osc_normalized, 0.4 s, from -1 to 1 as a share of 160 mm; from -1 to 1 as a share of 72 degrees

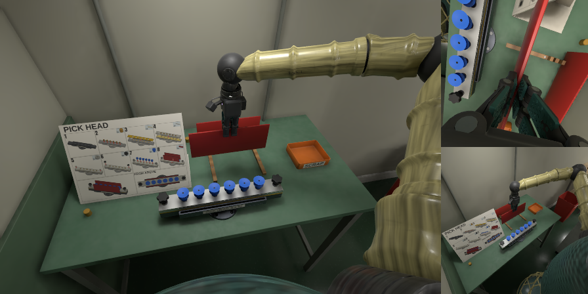R 671 -287 1075, -1 1 -100, 98 -19 -1, 6. Base. Head -22 44. Camera 127 -32 1575, 67 -27 -70, -37 -93 0

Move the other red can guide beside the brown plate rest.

[0.459, -0.251, -0.170, 0.000, 0.000, 0.000, 1.00, 0.000, 0.000, 0.000, 0.000, 0.000]
